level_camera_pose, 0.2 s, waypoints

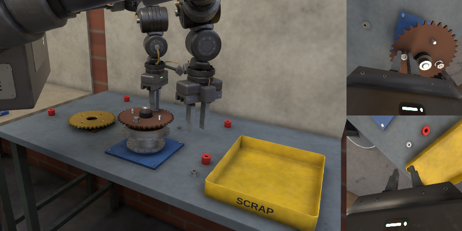R 71 289 675, 0 100 0, 85 0 53, 30. L -54 328 924, 0 100 0, -42 0 -91, 16. Base. Camera 471, 1 36 93, 100 -3 0
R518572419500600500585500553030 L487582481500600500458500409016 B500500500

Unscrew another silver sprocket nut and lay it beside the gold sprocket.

R517572419 L486582481500600500489500401031
